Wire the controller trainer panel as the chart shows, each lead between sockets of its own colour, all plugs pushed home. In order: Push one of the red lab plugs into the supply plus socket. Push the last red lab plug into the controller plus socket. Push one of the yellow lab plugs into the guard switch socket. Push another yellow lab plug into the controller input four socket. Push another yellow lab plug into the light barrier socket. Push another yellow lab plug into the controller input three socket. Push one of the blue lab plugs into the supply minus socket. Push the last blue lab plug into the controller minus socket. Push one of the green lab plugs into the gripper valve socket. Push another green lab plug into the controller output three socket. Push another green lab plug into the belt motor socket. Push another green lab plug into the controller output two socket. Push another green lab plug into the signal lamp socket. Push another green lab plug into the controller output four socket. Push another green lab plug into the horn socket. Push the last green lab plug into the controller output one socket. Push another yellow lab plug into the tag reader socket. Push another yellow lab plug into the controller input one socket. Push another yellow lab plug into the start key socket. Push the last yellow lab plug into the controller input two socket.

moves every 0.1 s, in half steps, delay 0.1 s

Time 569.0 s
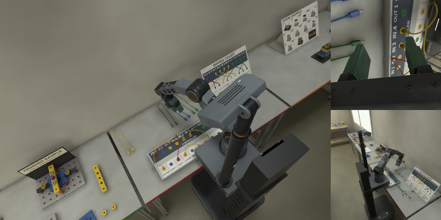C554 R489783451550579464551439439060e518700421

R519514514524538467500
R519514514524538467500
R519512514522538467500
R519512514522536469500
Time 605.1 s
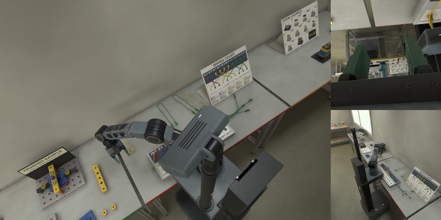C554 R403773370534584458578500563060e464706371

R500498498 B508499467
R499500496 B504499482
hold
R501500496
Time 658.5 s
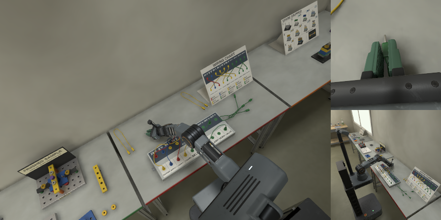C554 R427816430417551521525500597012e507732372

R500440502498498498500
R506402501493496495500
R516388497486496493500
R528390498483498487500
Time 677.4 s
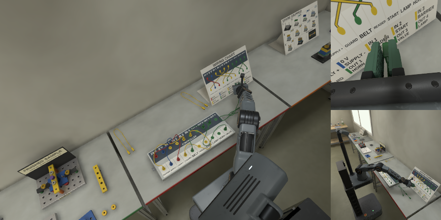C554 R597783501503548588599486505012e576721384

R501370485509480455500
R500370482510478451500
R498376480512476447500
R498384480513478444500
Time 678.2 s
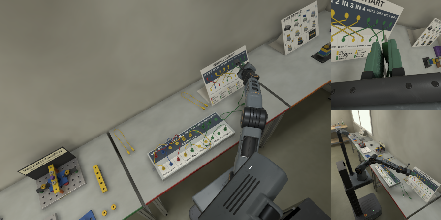C554 R596731494505531595559423522012e572693368

R499392484516486440500
R499390484516488440500
R500390480516490440500
R500390480516492438500
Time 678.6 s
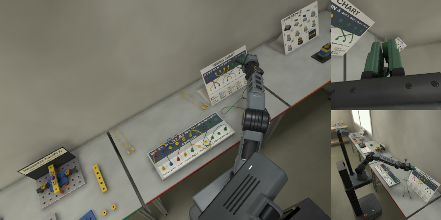C554 R596709490506518598519403516012e570686361

R498390478516494438500
R496390478516496440500
R497390474516498440500
R496390472518500439500
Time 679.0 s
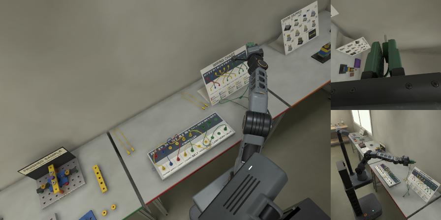C554 R596686485507503600474404505012e569682354

R496392470518502439500
R496394468518506439500
R495396466518508439500
R495402464517508443500
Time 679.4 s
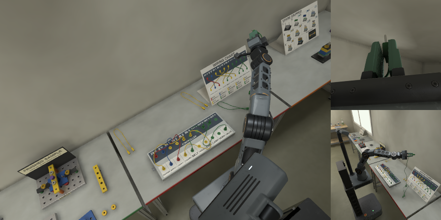C554 R595663479507488599435424495012e567678349

R496422472514508456500
R496446480508506470500
R498474490505504485500
hold
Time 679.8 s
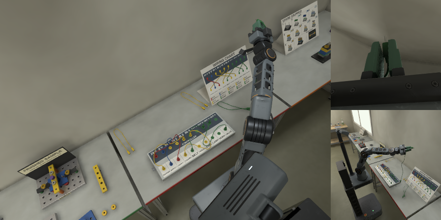C554 R594647472506476597414450493012e566676345

hold
hold
hold
hold
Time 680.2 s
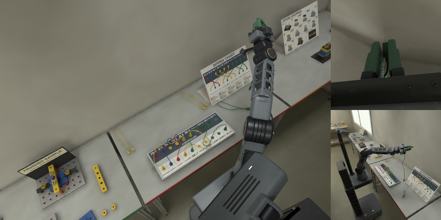C554 R594646472507475597413452493012e566676345

hold
hold
hold
hold
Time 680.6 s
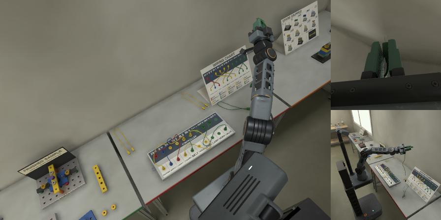C554 R594646472507475597413452493012e566676345

hold
hold
hold
hold
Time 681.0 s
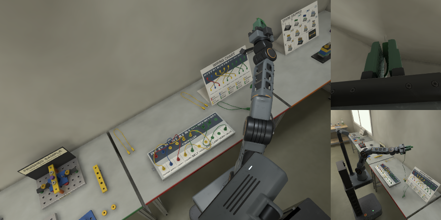C554 R594646472507475597413452493012e566676345

hold
hold
hold
hold
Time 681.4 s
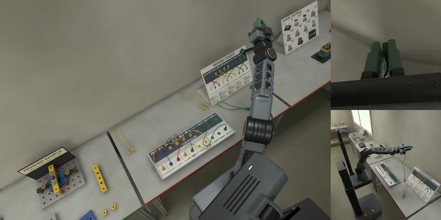C554 R594646472507475597413452493012e566676345

hold
hold
hold
hold
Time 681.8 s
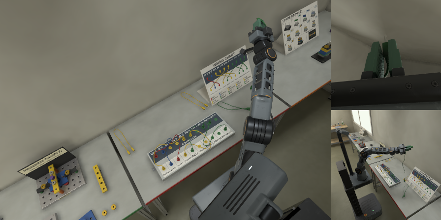C554 R594646472507475597413452493012e566676345

hold
hold
hold
hold
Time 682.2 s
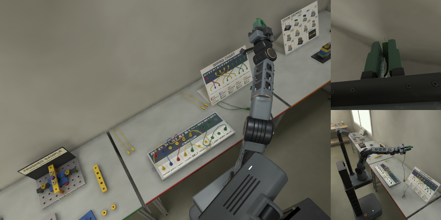C554 R594646472507475597413452493012e566676345

hold
hold
hold
hold
hold
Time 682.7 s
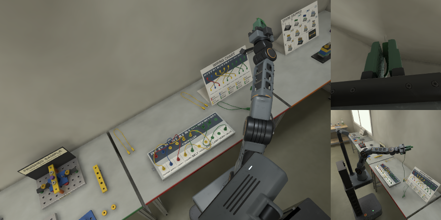C554 R594646472507475597413452493012e566676345

R496500501
R490500502500498500500
R478500504498496500500
R470500504498494498500
R458500505499494496500
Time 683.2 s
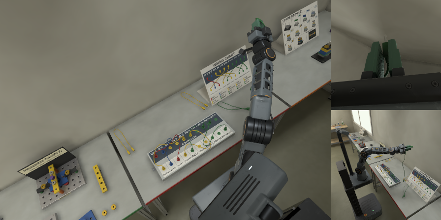C554 R592646472505476597413451493012e566676345

R448500507501492494500
R436500509500490492500
R427500511500488492500
R417500513500486490500
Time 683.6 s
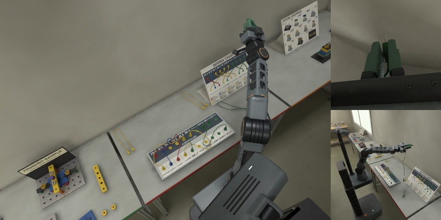C554 R582646474499476597412455488012e564676345

R407502515502486489500
R395502515504484489500
R383500518503482487500
R373500518503480487500
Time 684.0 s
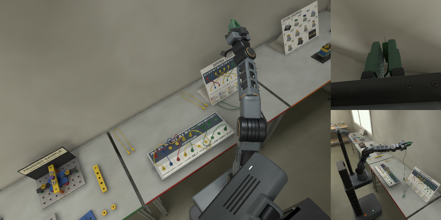C554 R562646477488475596410462478012e560676347

R367500519505480487500
R363500520510480488500
R361498518512480487500
R363498518514480487500
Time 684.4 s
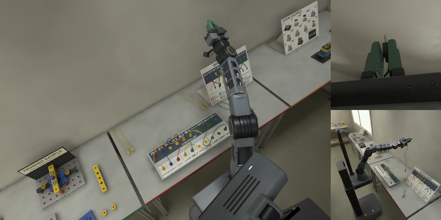C554 R535646481472473592411471465012e554680353

R365496517518482488500
R373498516522484489500
R381504518522486489500
R390540522514488489500
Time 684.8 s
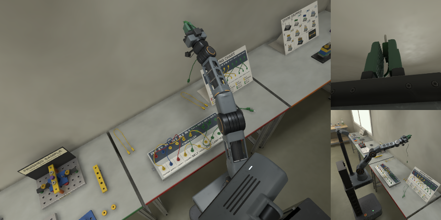C554 R507645485458465584414484451012e545689364

R398576529507490486500
R412580520503492485500
R427568505501494484500
R443572491492496481500
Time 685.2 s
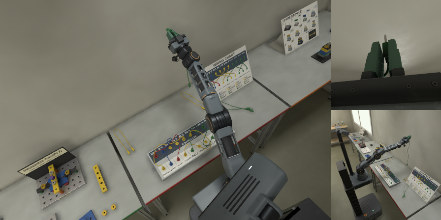C554 R485657490449464578417496444012e536703375

R453598489483498477500
R465626491476498472500
R481646488474498471500
R501654475470500472500
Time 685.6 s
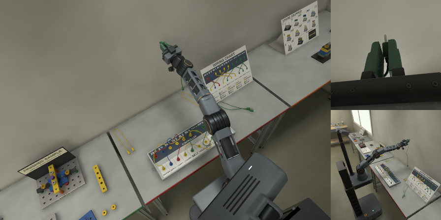C554 R475677488443480580418503442012e534699371

R519656461469500470500
R538648447470500472500
R553642438470502472500
R558632433472502473500
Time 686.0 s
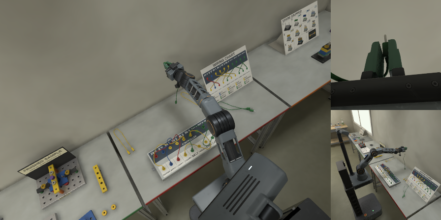C554 R478709482442509581419508441012e537690363

R559628431474502475500
R563626430475500477500
R565622428475500477500
R564616426475500479500
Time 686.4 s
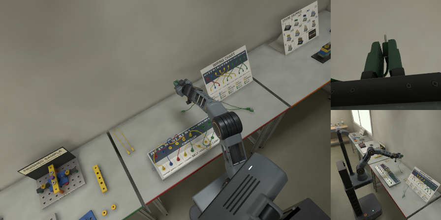C554 R490736467447534578420511440012e541683356

R566610423476500480500
R569604419476502480500
R575596415476502482500
R578582411476504484500
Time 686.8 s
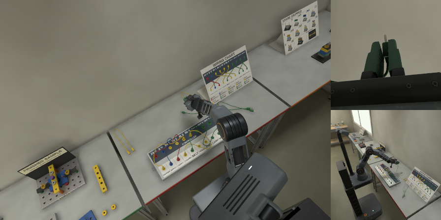C554 R504759451454554570422513439012e545680352

R583572407477506486500
R586556403479508488500
R588544400482508489500
R589534398484512491500
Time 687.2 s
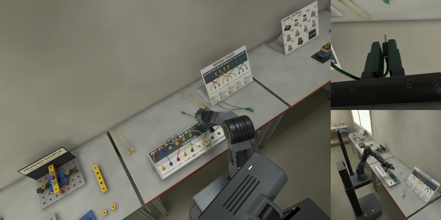C554 R521775432462569562421511440012e550676346

R588532402484514493500
R580534420483518495500
R566544446481518498500
R538568466479510498500
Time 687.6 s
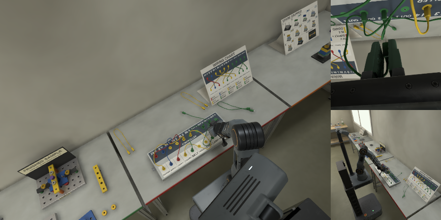C554 R538782411471577556416508446012e555673337

R510586478475502499500
R494570491482498500500
R492540502490498500500
R497514505
